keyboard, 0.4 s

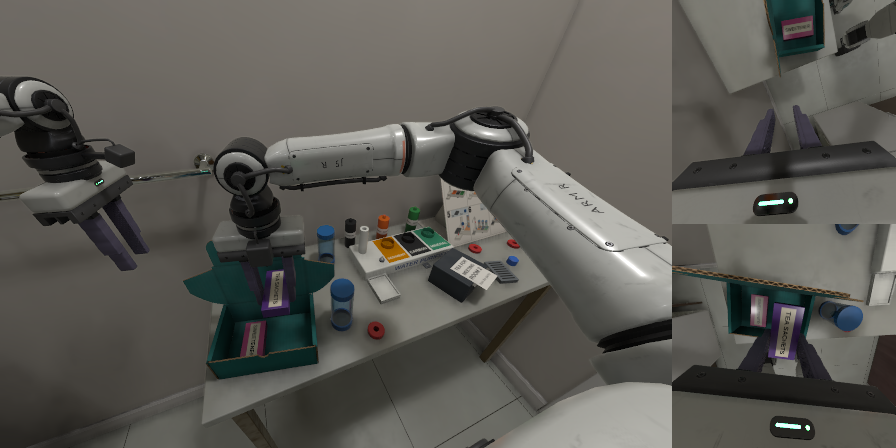R -115 364 276, 0 100 0, 99 0 14, 48. L -391 300 317, 0 100 0, 15 0 -99, 34. Base. Camera 560, 0 58 82, 100 0 0

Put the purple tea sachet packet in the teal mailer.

R> f68 x1
